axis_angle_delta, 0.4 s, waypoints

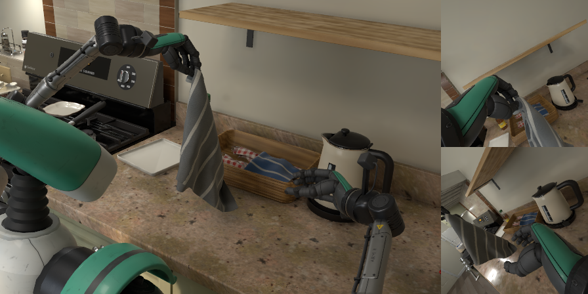R 531 -270 1147, -18 95 -26, 98 18 -1, 50, tips 15 14 125, 21 79 126, 4 79 126, -12 80 122, -28 81 109. L 555 31 1334, 50 -29 -82, -83 10 -55, 0, tips 15 -46 121, 22 -58 125, 4 -55 123, -13 -53 122, -27 -55 110. Base. Camera -314 -604 1638, 77 48 -42, 55 -84 4

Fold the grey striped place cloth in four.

right position: 0.0 0.0 0.0; gripper: 5.0; thumb: 0.0 0.0 0.0; index: 0.0 0.0 0.0; middle: 0.0 0.0 0.0; ring: 0.0 0.0 0.0; little: 0.0 0.0 0.0
left position: -1.5 1.9 3.4; rotation: -0.24 -0.95 -0.22 4.1; thumb: 0.2 -1.1 -0.5; index: -0.1 1.0 -0.4; middle: 0.0 0.1 0.0; ring: 0.0 0.0 0.0; little: 0.0 0.0 0.0
base: 0.0 0.0 0.0
